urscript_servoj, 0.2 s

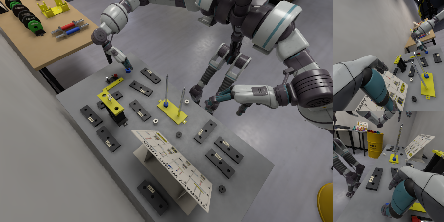R joints 88 75 -73 90 126 -84 -67, 555 -467 77, -37 6 -93, 16 99 0, 35, tips 21 20 153, 21 96 155, 9 54 92. L joints 68 67 -13 124 98 -70 -6, 597 263 384, 18 -24 -95, -59 75 -30, 119, tips 21 14 152, 30 -130 154, 6 -130 154. Torso joints 434. Base. Camera 983 302 881, -38 -33 -87, -70 72 3
servoj([1.5335, 1.3170, -1.2739, 1.5626, 2.1909, -1.4618, -1.1666]) # right
rq_move(180) # right
set_thumb([0.021, 0.020, 0.153]) # right
set_index([0.021, 0.096, 0.155]) # right
set_middle([0.009, 0.054, 0.092]) # right
servoj([1.1873, 1.1752, -0.2224, 2.1663, 1.7090, -1.2208, -0.1028]) # left
rq_move(0) # left
set_thumb([0.021, 0.014, 0.152]) # left
set_index([0.030, -0.130, 0.154]) # left
set_middle([0.006, -0.130, 0.154]) # left
set_torso([0.434])
set_base([0.000, 0.000, 0.0000])

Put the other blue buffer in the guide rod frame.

servoj([1.5650, 1.2039, -1.2782, 1.5041, 2.1101, -1.6998, -1.3049]) # right
set_thumb([0.021, 0.019, 0.153]) # right
set_middle([0.009, 0.055, 0.092]) # right
servoj([1.1849, 1.1760, -0.2199, 2.1663, 1.7109, -1.2185, -0.1037]) # left
set_base([0.000, 0.000, 0.0001])
